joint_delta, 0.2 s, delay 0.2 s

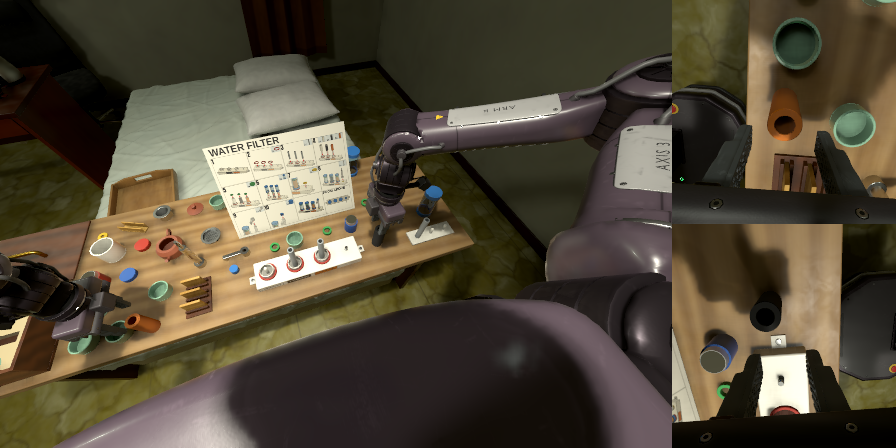R joints 105 54 -123 114 -68 0 57, 420 -246 935, 0 0 -100, -100 -1 0, 36. L joints 104 81 -125 105 -69 -3 23, 386 423 901, -1 0 -100, 100 0 -1, 53. Torso joints 786. Base. Camera 122 -21 1483, 51 -17 -84, -31 -95 0

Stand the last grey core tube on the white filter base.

R517639472458484492324500 L500499500500500500500500 B500500500
